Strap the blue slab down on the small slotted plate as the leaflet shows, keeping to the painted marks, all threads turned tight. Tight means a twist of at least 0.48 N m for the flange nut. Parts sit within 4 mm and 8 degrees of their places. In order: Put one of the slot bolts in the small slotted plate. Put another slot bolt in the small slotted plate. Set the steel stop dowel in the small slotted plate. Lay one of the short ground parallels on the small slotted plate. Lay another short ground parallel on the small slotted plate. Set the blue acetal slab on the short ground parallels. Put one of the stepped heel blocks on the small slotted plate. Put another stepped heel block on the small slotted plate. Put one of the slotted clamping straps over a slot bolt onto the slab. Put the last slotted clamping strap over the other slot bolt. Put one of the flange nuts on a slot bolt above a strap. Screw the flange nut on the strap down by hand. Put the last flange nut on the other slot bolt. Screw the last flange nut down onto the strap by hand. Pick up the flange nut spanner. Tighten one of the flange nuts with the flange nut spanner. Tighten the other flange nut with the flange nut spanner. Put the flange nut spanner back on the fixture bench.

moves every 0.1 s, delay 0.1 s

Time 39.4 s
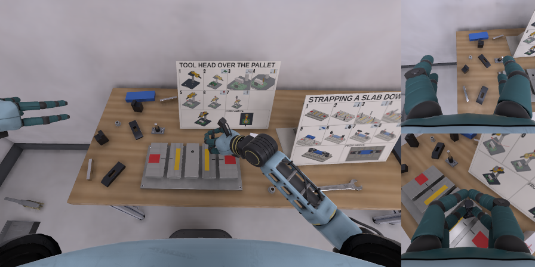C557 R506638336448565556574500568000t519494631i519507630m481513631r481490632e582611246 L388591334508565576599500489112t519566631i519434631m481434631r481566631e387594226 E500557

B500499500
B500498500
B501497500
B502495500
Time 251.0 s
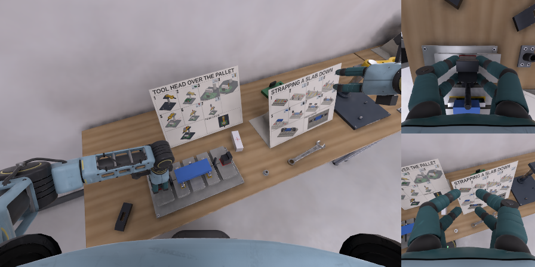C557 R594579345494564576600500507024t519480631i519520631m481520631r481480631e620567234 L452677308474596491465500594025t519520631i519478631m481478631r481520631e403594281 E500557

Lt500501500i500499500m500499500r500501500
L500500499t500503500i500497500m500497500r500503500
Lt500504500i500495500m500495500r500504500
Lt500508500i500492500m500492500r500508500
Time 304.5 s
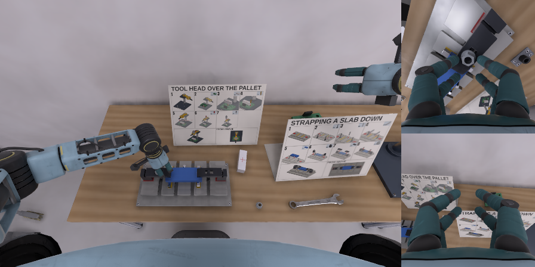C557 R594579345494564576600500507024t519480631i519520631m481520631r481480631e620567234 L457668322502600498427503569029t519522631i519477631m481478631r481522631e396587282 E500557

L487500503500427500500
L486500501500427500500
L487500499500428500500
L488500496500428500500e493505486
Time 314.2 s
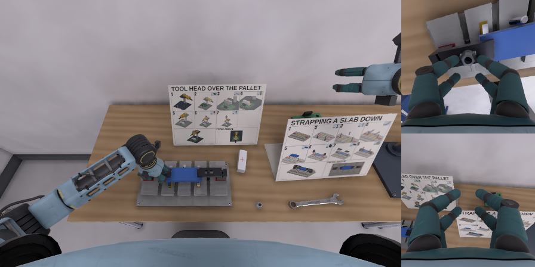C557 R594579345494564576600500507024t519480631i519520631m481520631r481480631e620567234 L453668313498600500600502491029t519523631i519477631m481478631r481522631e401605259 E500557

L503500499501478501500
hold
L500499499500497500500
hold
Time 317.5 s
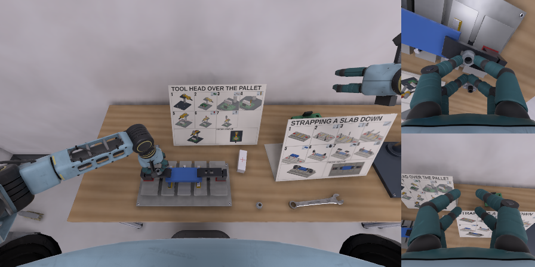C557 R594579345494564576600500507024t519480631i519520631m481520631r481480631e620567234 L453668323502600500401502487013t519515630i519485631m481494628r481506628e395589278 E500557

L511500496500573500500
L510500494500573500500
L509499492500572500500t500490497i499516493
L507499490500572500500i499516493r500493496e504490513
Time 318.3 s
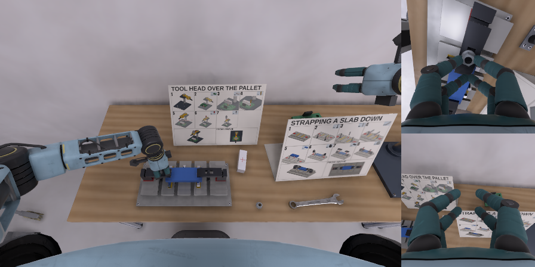C557 R594579345494564576600500507024t519480631i519520631m481520631r481480631e620567234 L459668318499600498492502600014t519515631i519485631m481494628r481506628e397583286 E500557

L498500491500549500500t500494498i499510496m500503498r500496498
L498499494500530500500t500498499i500503499m500501499r500499499
Lt500501500i500499500m500499500r500501500
Lt500503500i500497500m500497500r500503500
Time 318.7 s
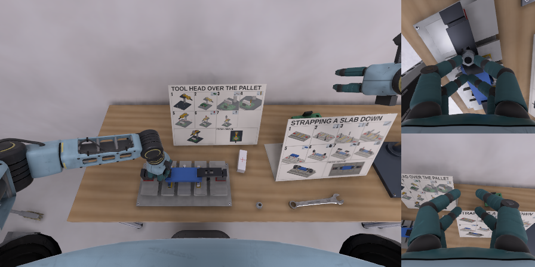C557 R594579345494564576600500507024t519480631i519520631m481520631r481480631e620567234 L458668316498600498543502590015t519516631i519484631m481493628r481507628e396581286 E500557

Lt500505500i500495500m500495500r500505500
Lt500507500i500493500m500489502r500511502
Lt500504500i500496500m500489502r500511502
Lm500491502r500510502
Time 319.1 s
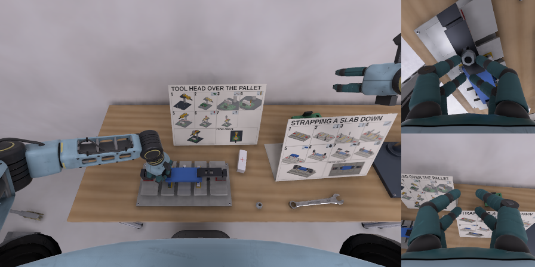C557 R594579345494564576600500507024t519480631i519520631m481520631r481480631e620567234 L458668316498600498545502589027t519522631i519479631m481486629r481514629e396581286 E500557

L499500500500499499500m500494501
L500500501500489499500
L500500503500476500500
L501500506500458500500t499500500
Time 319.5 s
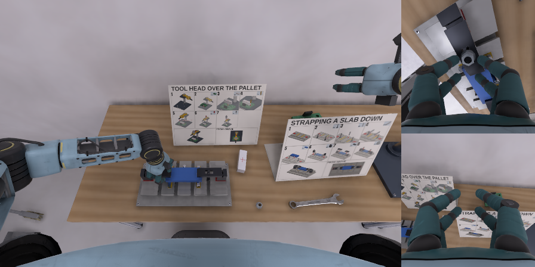C557 R594579345494564576600500507024t519480631i519520631m481520631r481480631e620567234 L458668316499600498540502592029t519523631i519478631m481479631r481521631e396582286 E500557

L500500508500443500500
L499500510500434500500
L496500510500429500500
L494500510500428500500e500507493
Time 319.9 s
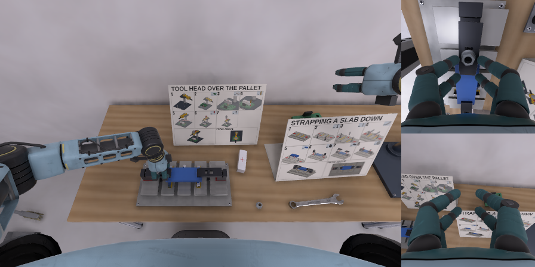C557 R594579345494564576600500507024t519480631i519520631m481520631r481480631e620567234 L458668319500600497479502598029t518523631i519478631m481478631r481522631e397585284 E500557

L492499509500428500500
L490499507500428500500
L488500505500428500500
L487500502500427500500
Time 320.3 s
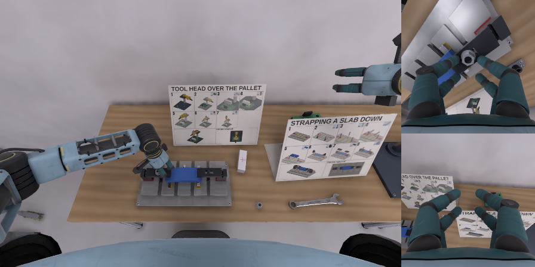C557 R594579345494564576600500507024t519480631i519520631m481520631r481480631e620568234 L456668322502600498415503552029t518523631i519478631m481478631r481522631e396587281 E500557

L487500500500427500500
L487500497500428500500
L488500495500428500500
L489500493500428500500e493506485
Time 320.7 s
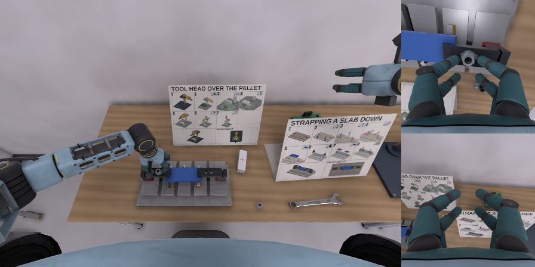C557 R594579345494564576600500507024t519480631i519520631m481520631r481480631e620568234 L452669322503600500404503474029t518523631i519478631m481478631r481522631e394590276 E500557

L490500491500428500500
L492500490500428500500
L494500488500428500500
L497500487500427500500
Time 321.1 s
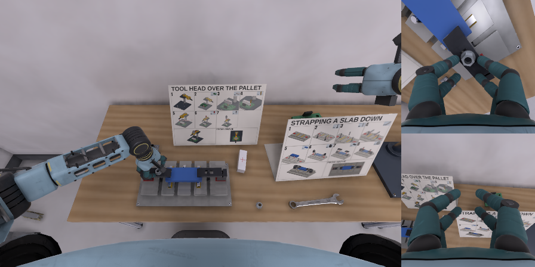C557 R594579345494564576600500507024t519480631i519520631m481520631r481480631e620567234 L450668320502600502452502412029t518523631i519478631m481478631r481522631e392592271 E500557

L499500487500427500500
L501500487500427500500
L504499488500428501500
L506499489500428501500e511516486
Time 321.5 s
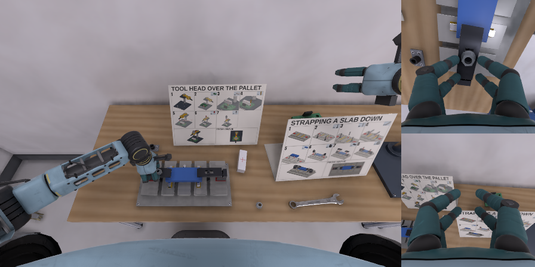C557 R594579345494564576600500507024t519480631i519520631m481520631r481480631e620567234 L449668316500600502532502405029t518523631i519478631m481478631r481522631e393597265 E500557

L508500491500428501500e514517487
L510500492500427500500e517518487
L510500494500429500500e520519487
L509500496500439500500
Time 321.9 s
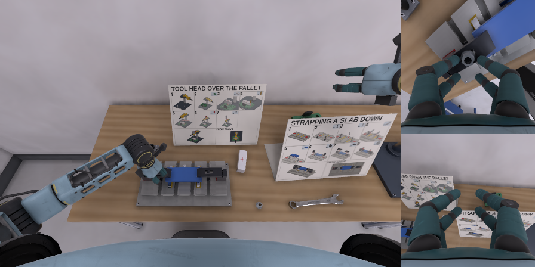C557 R594579345494564576600500507024t519480631i519520631m481520631r481480631e620567234 L452668314498600501591502458029t518523631i519478631m481478631r481522631e398603260 E500557

L507500498500452501500
L504500499501470501500
hold
hold
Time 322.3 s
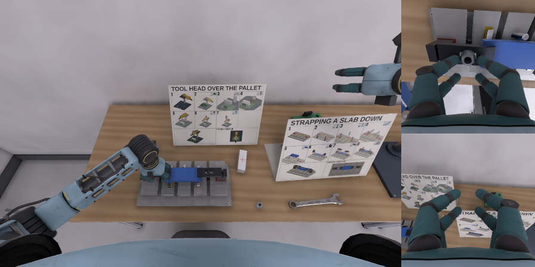C557 R594579345494564576600500507024t519480631i519520631m481520631r481480631e620567234 L454668313497600500600503508029t518523631i519478631m481478631r481522631e403607258 E500557

L499500499500499500500
hold
hold
Lt500496500i500505500m500504500r500496500
hold
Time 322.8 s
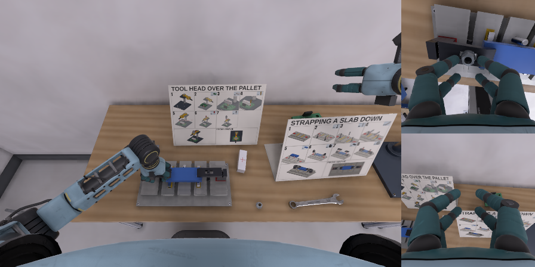C557 R594579345494564576600500507024t519480631i519520631m481520631r481480631e620567234 L454668313497600500599503511027t518522631i519479631m481479631r481521631e403607258 E500557

Lt500496500i500505500m500504500
Lt500496500i500505500m500504500r500496500
Lt500496500i500505500m500504500
Lt500496501i500501500m500504501r500496501
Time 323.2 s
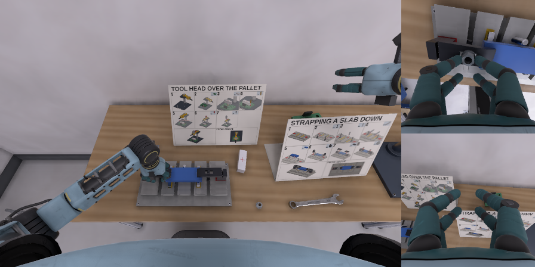C557 R594579345494564576600500507024t519480631i519520631m481520631r481480631e620567234 L454668313497600500599503511017t518517631i519484631m481484631r481516631e403607258 E500557

Lt500501500m500504500r500496500
Li500500499m500504500r500496500
Lm500505500r500495500
Lm500505500
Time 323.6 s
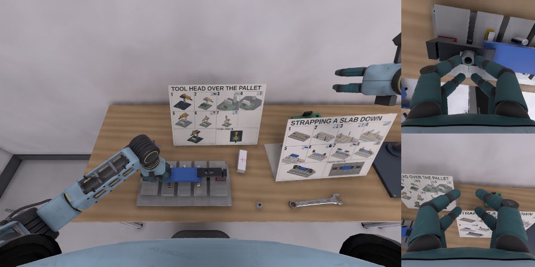C557 R594579345494564576600500507024t519480631i519520631m481520631r481480631e620567234 L454668313497600500599503511018t518518631i519483631m481489631r481512631e403607258 E500557

Lm500505500r500495500
Lm500505500r500495500
Lm500504500r500495500
Lt500495499i500507498m500507497r500493497
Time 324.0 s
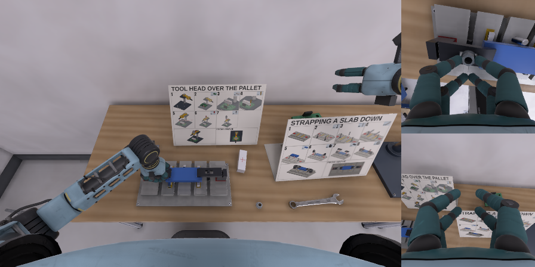C557 R594579345494564576600500507024t519480631i519520631m481520631r481480631e620567234 L454668313497600500599503511018t518518631i519483631m481493631r481507632e403607258 E500557

Lt500486494i500522490m500520488r500480488
Lt500478489i500533481m500531477r500469477
L499499499500506500500t500477488i500535478m500533474r500467475
L497499499500518500500i500535478m500533475
L494499499501536500500
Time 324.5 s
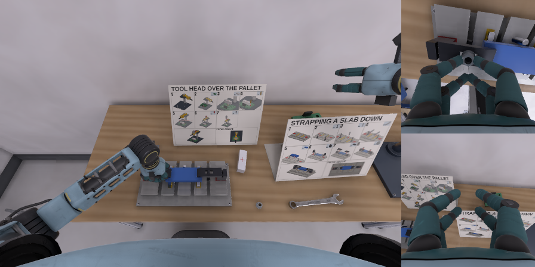C557 R594579345494564576600500507024t519480631i519520631m481520631r481480631e620567234 L454669313497600500600503508012t518514629i519486630m481495630r481505630e402606258 E500557

L491499500501554499500
L489499502500567499500e477479514
L488499505500574499500e478477517
L489499507500576499500
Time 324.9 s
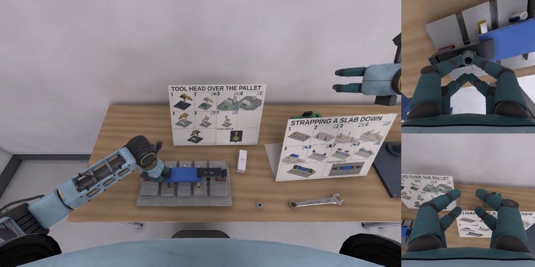C557 R594579345494564576600500507024t519480631i519520631m481520631r481480631e620567234 L452669314498600502587503451012t518514629i519486630m481495630r481505630e396601262 E500557

L491499509500577499500
L494499510500577499500
L496498511500578500500
L498499511500578500500
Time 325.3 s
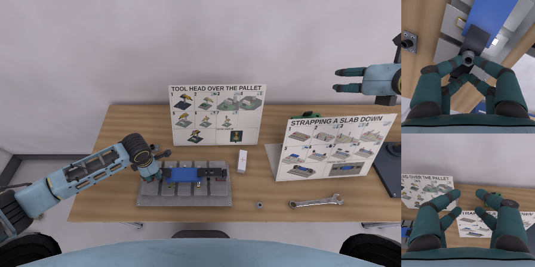C557 R594579345494564576600500507024t519480631i519520631m481520631r481480631e620567234 L449669317501600503519503402012t518514629i519486630m481495630r481505630e392595267 E500557

L502499511500578500500
L504499511500578499500
L507499509500578499500
L509499508500578499500e505489521
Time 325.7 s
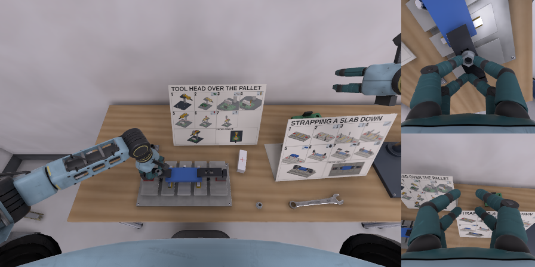C557 R594579345494564576600500507024t519480631i519520631m481520631r481480631e620567234 L450669321502600501437503422012t518514629i519486630m481495630r481505630e393591273 E500557

L511499505500578499500e506489521
L510498503500571500500
L509498501501559500500
L506498499501545500500
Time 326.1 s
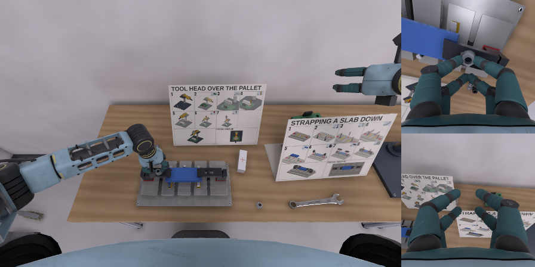C557 R594579345494564576600500507024t519480631i519520631m481520631r481480631e620567234 L453669322503600499400503495012t518514629i519486630m481495630r481505630e395588279 E500557

L504499499500532500500
L504499498500528500500
L504499498500529500500
L504499497500533500500
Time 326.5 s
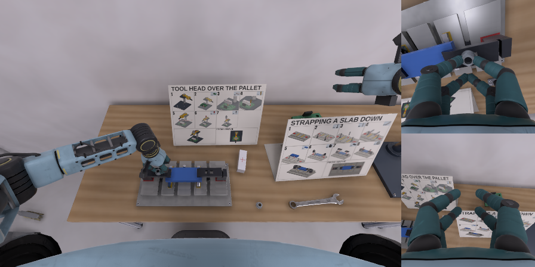C557 R594579345494564576600500507024t519480631i519520631m481520631r481480631e620567234 L455669322502600498406503534012t518514629i519486630m481495630r481505630e396587281 E500557

L504499497500536500500
L504499496500537500500
L504498496500537500500
L504498495500537500500
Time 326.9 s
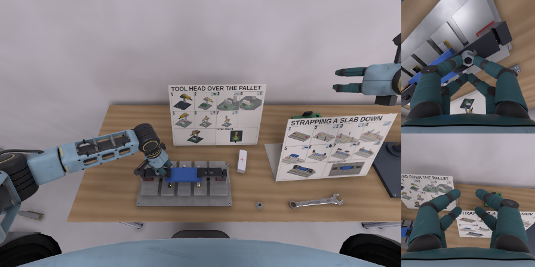C557 R594579345494564576600500507024t519480631i519520631m481520631r481480631e620567234 L457669321501600497426503568012t518514629i519486630m481495630r481505630e396586283 E500557

L503499495500537500500i500536477
L502499495500534500500
L501499495500529500500
L501499496500521500500
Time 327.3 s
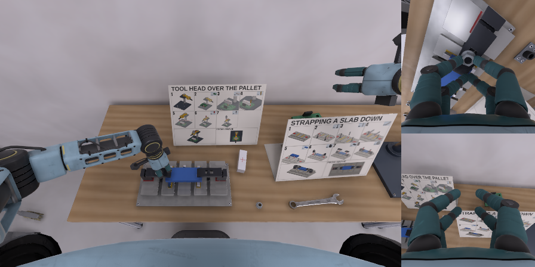C557 R594579345494564576600500507024t519480631i519520631m481520631r481480631e620567234 L458669320500600497458503591012t519514629i519486630m481495630r481505630e397585284 E500557

hold
hold
hold
hold
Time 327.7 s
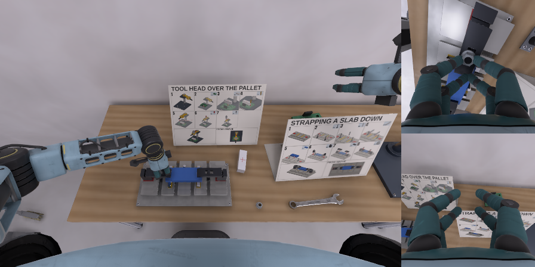C557 R594579345494564576600500507024t519480631i519520631m481520631r481480631e620567234 L458669319500600497471503596013t519514629i519486630m481495630r481505630e397585284 E500557

hold
hold
L499498500
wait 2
Lt500489496i500520491m500518490r500482490
Lt500501500i500501500m500499500r500499500
Lt500502500i500498500m500498500r500502500
Lt500504500i500497500m500496500r500504500
Lt500509500i500493499m500487500r500514500
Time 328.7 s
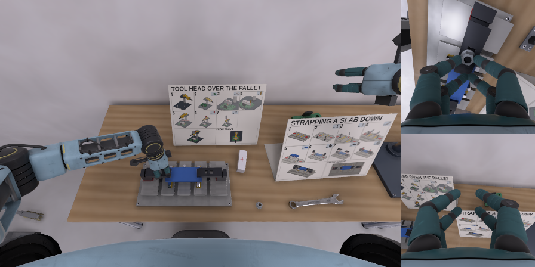C557 R594579345494564576600500507024t519480631i519520631m481520631r481480631e620567234 L458668320500600497471503596019t519517630i519482631m481492631r481508631e397585285 E500557

Lt499508501i500492499m500486500r500515500
Lt499503501i500494500m500488500
Li500499500r500506500
hold
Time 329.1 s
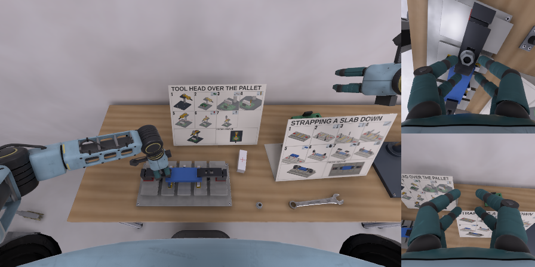C557 R594579345494564576600500507024t519480631i519520631m481520631r481480631e620567234 L458668319500600497471503596032t518523631i519475631m481478631r481522631e397585285 E500557

hold
Lr500501500
R499500498t500494500i500505500m500505500r500495500 L500498499
R500503495499497499500 L499492499
R500508490498493498500t500496500 L499484499
R502516484496486497500i500502500m500502500 L498472500
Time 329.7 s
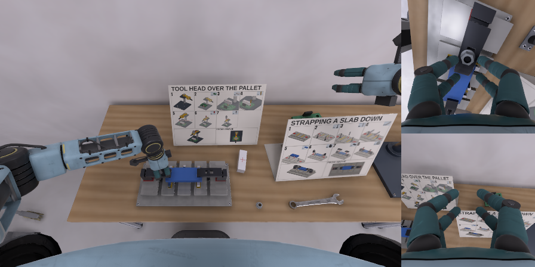C557 R594580345494565576600500509033t519475631i519524631m481524631r481476631e619569233 L458667319500600497471503596030t518523631i519476631m481477631r481523631e396584284 E500557

R502524477495481495500 L496463500500501501500
R504531471493475494500 L487459501500505505500
R504537466492471493500 L475461503501509511500e489478505
R505540463490468492500 L459469504501514518500e490477505
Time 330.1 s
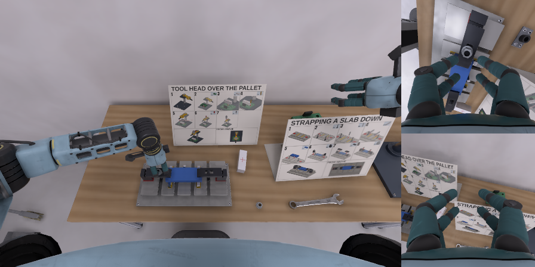C557 R595588338482570569595496530034t519475631i519525631m481525631r481475631e616575227 L456656320497600498474502597030t518523631i519476631m481477631r481523631e393579285 E500557

R504542462490466492500 L447477505502518523500
R504543462489465491500 L439482506502521527500
R504543462490465492500 L436485506502522528500
R502544462490465491500 L435486506502522529500
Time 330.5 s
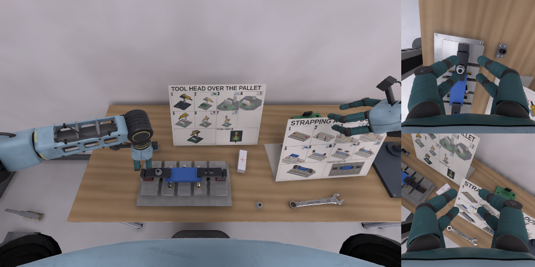C557 R596602325466579551577493563034t519475631i519525631m481525631r481475631e614577223 L439648322474596504494495600030t518523631i519476631m481477631r481523631e389572285 E500557

R500544463490466491500 L435486505503522529500
R497544465491466490500e505489501 L435486505503523529500
R493544467493465489500e507486504 L436486505503522529500
R488544470494465489500e507487506 L441488505502520526500
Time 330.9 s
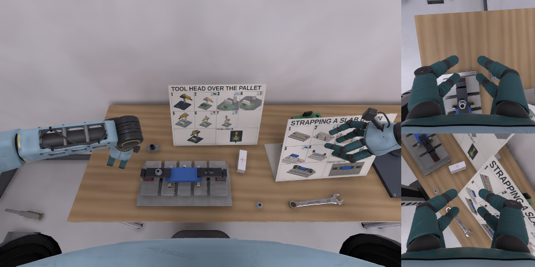C557 R596617313459587528547494588034t519475631i519525631m481525631r481475631e615575222 L418643325448584517521493598030t518523631i519477631m481477631r481523631e384568281 E500557

R484544473496465488500e507488508 L448489504502518523500
R479543476498466488500e507488511 L459492502502514518500
R475544478500466487500 L470494501502510514500
R470544480501466488500 L482496500501506509500
